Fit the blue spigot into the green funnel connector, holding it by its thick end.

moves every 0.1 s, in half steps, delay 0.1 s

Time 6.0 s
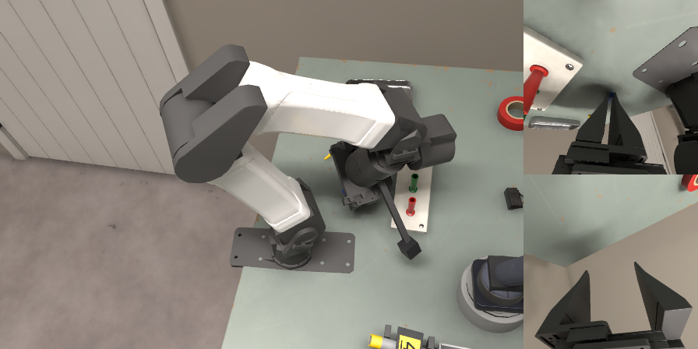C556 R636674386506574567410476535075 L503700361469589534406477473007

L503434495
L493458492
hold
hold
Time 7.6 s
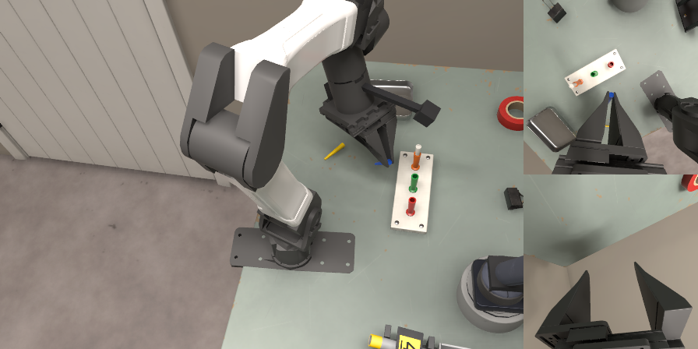C556 R636674386506574567410476535075 L522676364526590464420499440007

L559468518437462429500
L543486509444466438500
L528504500453472450500
L519510499466478459500
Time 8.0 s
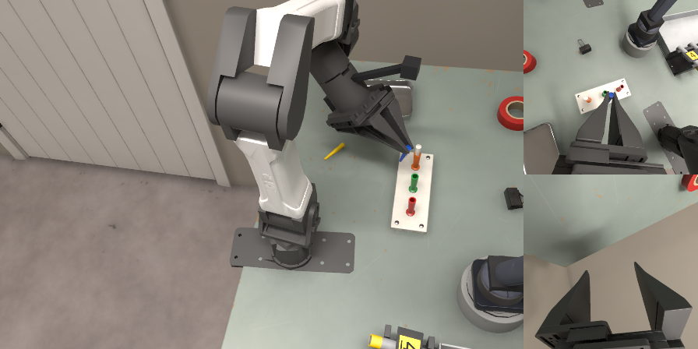C556 R636674386506574567410476535075 L528673366555565447432497427007

L514510504479484469500
L509508505489488480500
hold
L503502506499496490500
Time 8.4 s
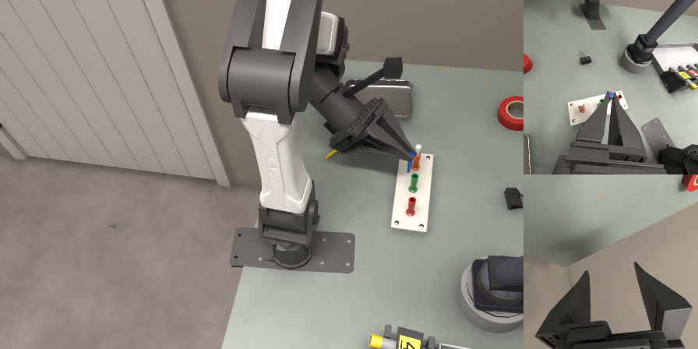C556 R636674386506574567410476535075 L529675366565551444437494422007

hold
hold
hold
hold
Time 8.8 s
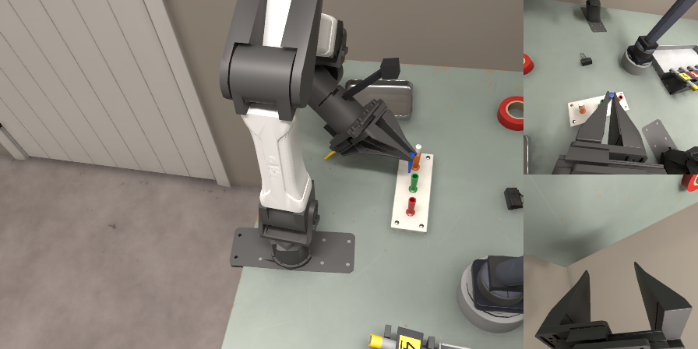C556 R636674386506574567410476535075 L529675366565551444437494422007

L513504505505496491500
L522508506510496487500
L524512502
L523516500
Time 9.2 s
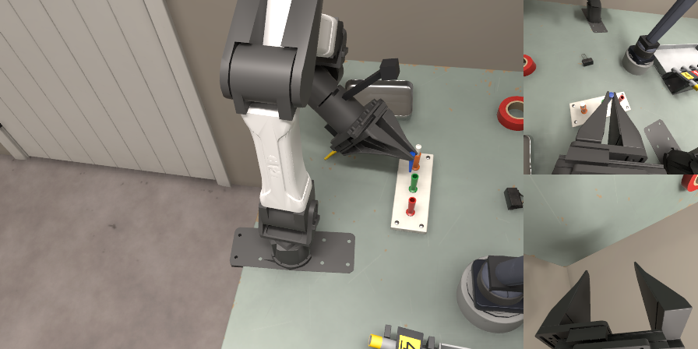C556 R636674386506574567410476535075 L530676366566550445437498422007

L516514500502496492500
L511510502500496496500
hold
hold
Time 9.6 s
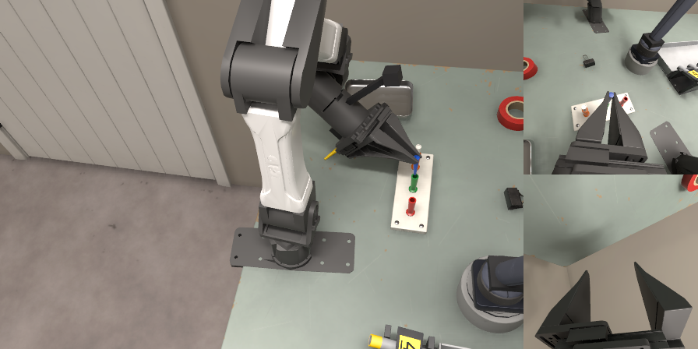C556 R636674386506574567410476535075 L532678366567551446437501422007

L504502500
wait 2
L503516499499498502500
L500530500501500505500
L500536500502500508500
L499538497504500509500
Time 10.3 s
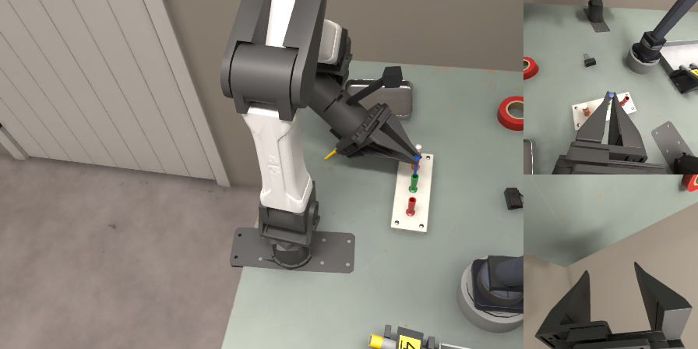C556 R636674386506574567410476535075 L532679366567551447437501422007

L498538496504502509500
L499540495
L499538495
L499536495
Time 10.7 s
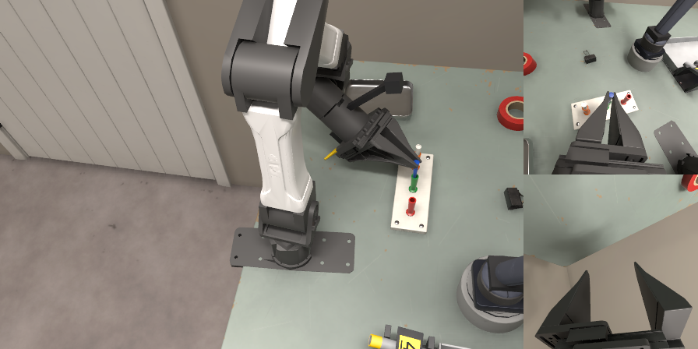C556 R636674386506574567410476535075 L532682366567553447437501422007

L498530496500502507500
L498520496
L497516498499502506500
hold
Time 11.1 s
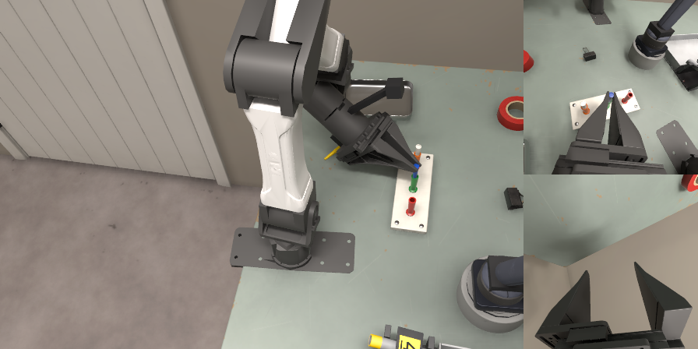C556 R636674386506574567410476535075 L532684366566553447437501422007

hold
L489532498506506510500
L479550500513510517500
L468570503521514524500
L460592505529518530500
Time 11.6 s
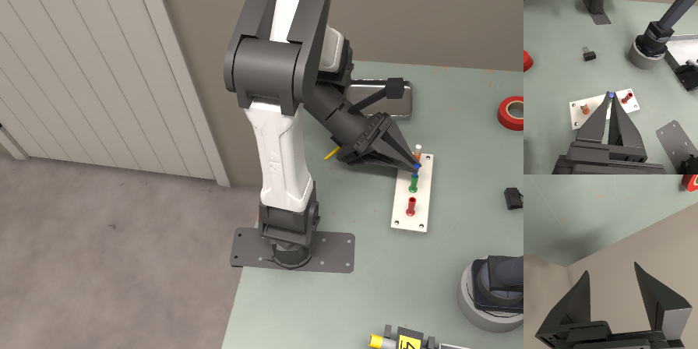C556 R636674386506574567410476535075 L532684366566553447437500422007

L452612507535522536500
L443632511542526543500
L434648515549530551500
L425660522555534557500
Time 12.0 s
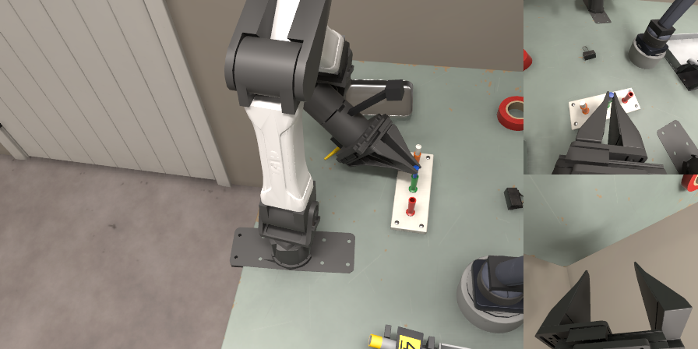C556 R636674386506574567410476535075 L532686366566554448437501422007

L423656522555534557500
L423654522554532559500
hold
L425644522553532556500
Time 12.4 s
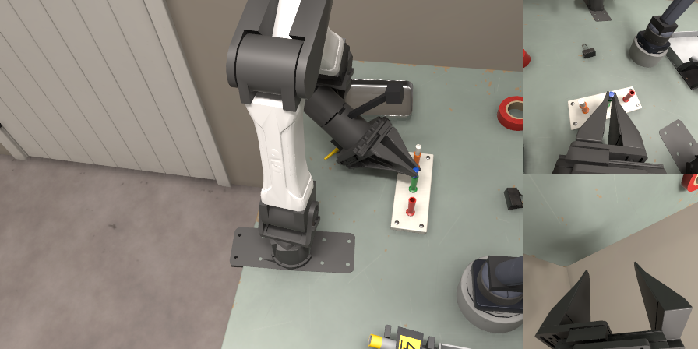C556 R636674386506574567410476535075 L531688366565555448437502423007

L435622516544528548500
L448596509534522538500
L462574506524518530500
L474550501514512520500
L486526501507508511500
L496500500501502503500
L505476503493498496500
L511458509490494490500
L511454509490492490500
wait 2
L507476508495496493512
L503490506499498497518
L501478503497498498500
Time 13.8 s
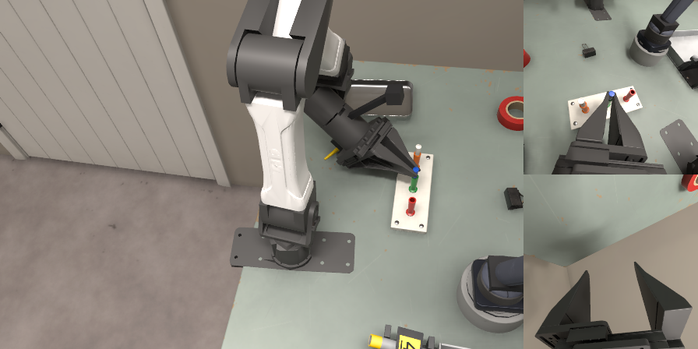C556 R636674386506574567410476535075 L532687366566553448438501422009

L498464499497500501516
L498434496495500501500
L498406496495500501523
L498388496
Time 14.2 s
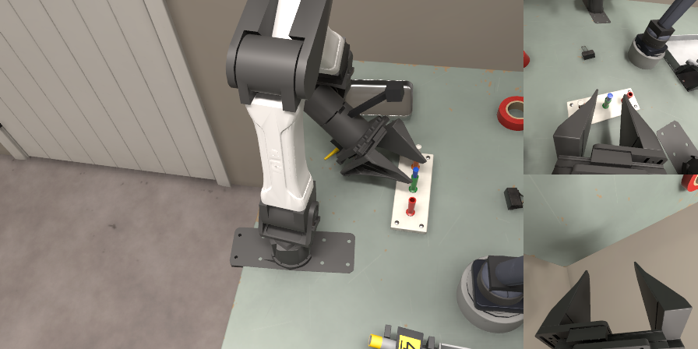C556 R636674386506574567410476535075 L532683365566552447438499422052

L497382494496500500512
L498396492496500500500
L500414493497500501500
L499438495
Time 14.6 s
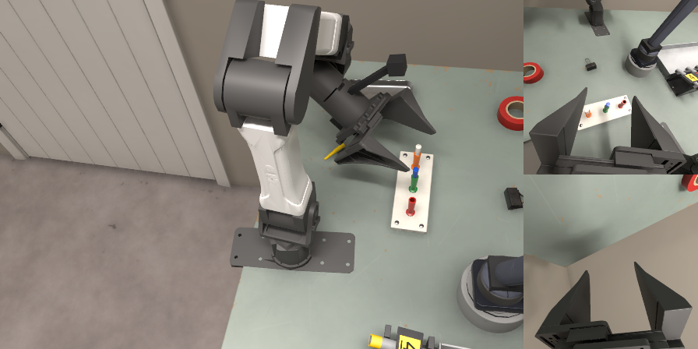C556 R636674386506574567410476535075 L532669366567553448438502422075

hold
hold
L499484497
hold
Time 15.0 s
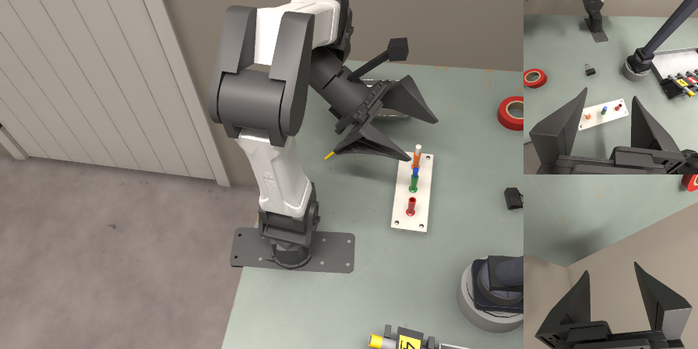C556 R636674386506574567410476535075 L532665366567553447438500422075

hold
hold
hold
hold
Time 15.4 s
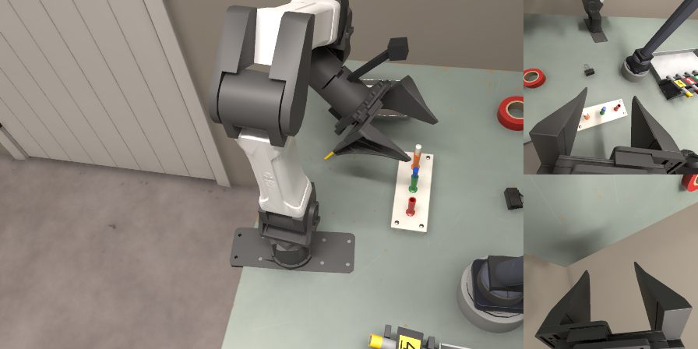C556 R636674386506574567410476535075 L532664365566552447438500422075

hold
hold
hold
hold
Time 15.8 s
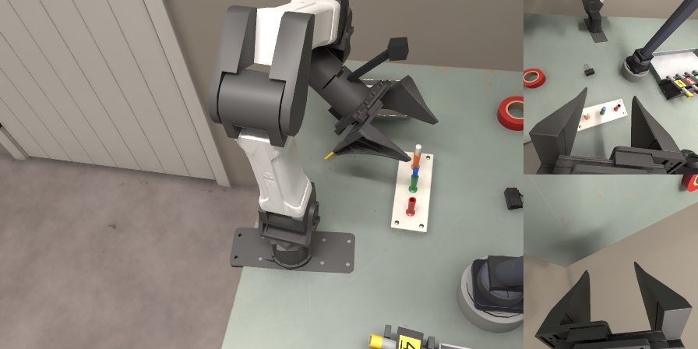C556 R636674386506574567410476535075 L532664365566552447438500422075

done
